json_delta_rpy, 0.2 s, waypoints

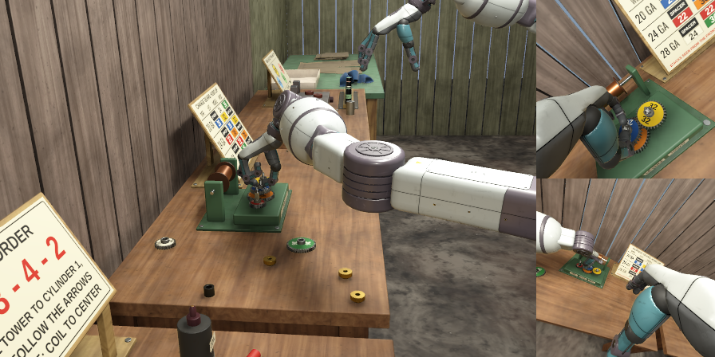R 618 -462 1232, 0 0 -100, 100 0 0, 119, tips 21 -14 152, 30 130 154, 6 130 155. L 937 -231 924, -5 3 -100, -100 -5 5, 2, tips 26 -43 133, 30 -76 135, 9 -56 78. Camera 427 1154 1483, 31 -89 -34, -95 -32 -4

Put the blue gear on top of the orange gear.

{"right": {"position": {"x": 0.2, "y": -0.2, "z": -0.1}}, "left": {"position": {"x": -0.1, "y": -0.2, "z": 0.0}, "rotation": {"roll": 0.0, "pitch": 0.1, "yaw": -0.1}, "grip": 0.03, "thumb": {"thumb_x": 0.6, "thumb_y": 1.2, "thumb_z": 0.1}, "index": {"index_x": -2.0, "index_y": -1.0, "index_z": 0.0}, "middle": {"middle_x": 0.0, "middle_y": 0.0, "middle_z": -0.1}}}
